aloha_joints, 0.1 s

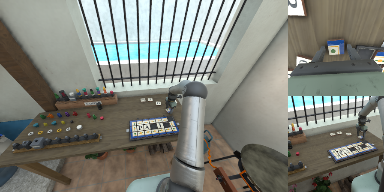R joints 27 50 13 82 -13 50 69, 616 -194 21, 0 0 -100, -98 -19 0, 66. Torso joints 500. Camera 17 138 703, 77 -11 -63, -14 -99 0
[0.464, 0.866, 0.220, 1.431, -0.224, 0.871, 1.207, 0.60, 0.500]

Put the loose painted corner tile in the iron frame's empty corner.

[0.464, 0.866, 0.220, 1.431, -0.224, 0.871, 1.207, 0.35, 0.500]
